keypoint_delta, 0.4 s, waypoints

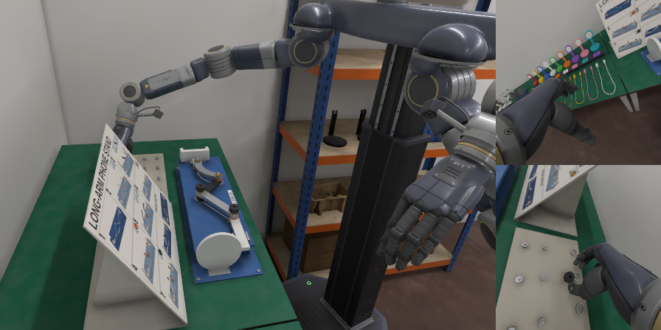R -356 559 982, 0 100 0, -26 0 -96, 39, tips 15 20 124, 24 74 125, 7 74 125, -10 41 66, -22 39 59. L 270 334 421, 0 100 0, 87 0 50, 96, tips 15 12 123, 21 -106 124, 4 -106 125, -13 -107 122, -28 -104 102. Base. Camera 613, 3 47 88, 100 -6 0

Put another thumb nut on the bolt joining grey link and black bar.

R501529501498501499498500499t500500500i500499500m500500500r500500500l501500499 B500500500
